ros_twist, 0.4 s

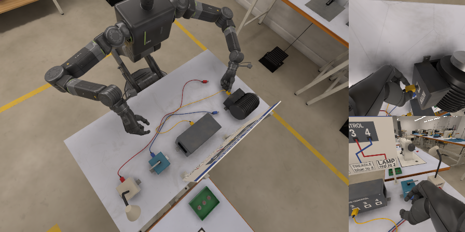R 538 -363 193, 33 52 -79, 85 -53 1, 12, tips 15 28 125, 15 66 126, 7 44 74, -10 40 66, -22 39 60. L 621 213 50, 60 -80 -4, 4 -1 100, 3, tips 15 -34 124, 16 -59 125, 7 -45 63, -10 -43 56, -22 -41 51. Base. Camera 752 -457 928, -23 29 -93, 64 77 9

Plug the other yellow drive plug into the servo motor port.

right_twist: {linear: {x: 0.000, y: 0.000, z: 0.000}, angular: {x: 0.00, y: 0.00, z: 0.00}}
right_gripper: {position: 0.012}
right_thumb: {thumb_x: 0.000, thumb_y: 0.000, thumb_z: 0.000}
right_index: {index_x: 0.000, index_y: 0.000, index_z: 0.000}
right_middle: {middle_x: 0.000, middle_y: 0.000, middle_z: 0.000}
right_ring: {ring_x: 0.000, ring_y: 0.000, ring_z: 0.000}
right_little: {little_x: 0.000, little_y: 0.000, little_z: 0.000}
left_twist: {linear: {x: 0.006, y: -0.001, z: 0.002}, angular: {x: -0.02, y: 0.02, z: 0.00}}
left_gripper: {position: 0.000}
left_thumb: {thumb_x: 0.000, thumb_y: 0.000, thumb_z: 0.000}
left_index: {index_x: 0.000, index_y: 0.000, index_z: 0.000}
left_middle: {middle_x: 0.000, middle_y: 0.000, middle_z: 0.000}
left_ring: {ring_x: 0.000, ring_y: 0.000, ring_z: 0.000}
left_little: {little_x: 0.000, little_y: 0.000, little_z: 0.000}
cmd_vel: {linear: {x: 0.000, y: 0.000}, angular: {z: 0.000}}
